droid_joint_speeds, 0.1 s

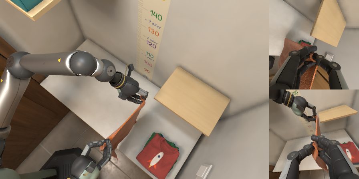R joints 131 19 -102 116 -35 -17 -112, 530 176 504, 58 70 -43, 69 -70 -21, 0, tips 0 -4 142, 23 1 144, 0 13 147, -23 3 144. L joints 125 51 -102 77 -72 14 -84, 705 342 475, 57 -24 -79, 71 -35 61, 0, tips 0 3 142, 23 -1 144, 0 -14 148, -23 -1 144. Torso joints 744. Base. Camera 629 123 1176, 6 35 -94, 99 -15 1

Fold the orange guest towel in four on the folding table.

[-0.08, 0.06, -0.03, 0.07, 0.05, -0.03, 0.02, 1.00, 0.000, 0.000, 0.000, 0.000, 0.000, 0.000, 0.000, 0.000, 0.000, 0.000, 0.000, 0.000, 0.21, -0.25, -0.30, -0.15, -0.02, 0.09, -0.30, 1.00, 0.000, 0.000, 0.000, 0.000, 0.000, 0.000, 0.000, 0.000, 0.000, 0.000, 0.000, 0.000, 0.000, 0.000, 0.000, 0.00]
